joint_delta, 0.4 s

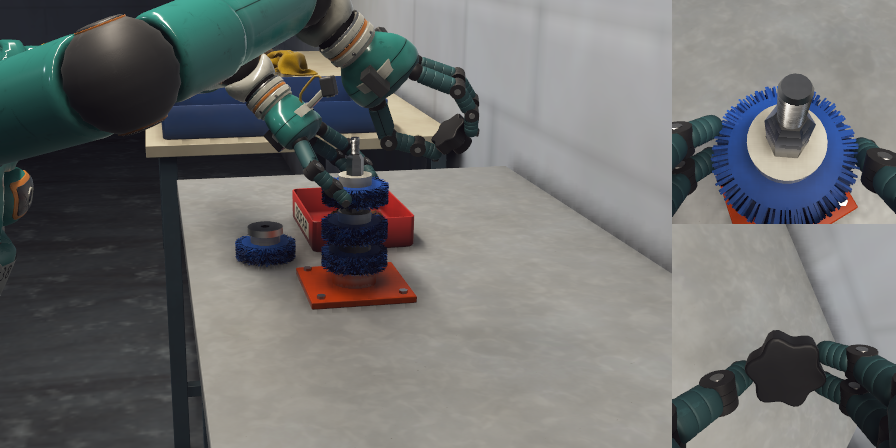R joints 123 86 -73 109 -112 72 -96, 648 -282 245, 74 -5 -68, 59 -45 67, 37, tips 0 -27 145, 12 28 146, -12 26 147. L joints 111 38 -63 103 -128 73 -33, 591 -100 143, 60 -40 -69, -56 -83 0, 83, tips 0 52 146, 12 -48 147, -12 -48 146. Torso joints 361. Base. Camera 222 -1274 464, 27 92 -29, 96 -28 0

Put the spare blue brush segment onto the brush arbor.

R500500500500500500500485t500514496i500485496m500492498 L488498494502486492504485t500481499i500514499m500516499
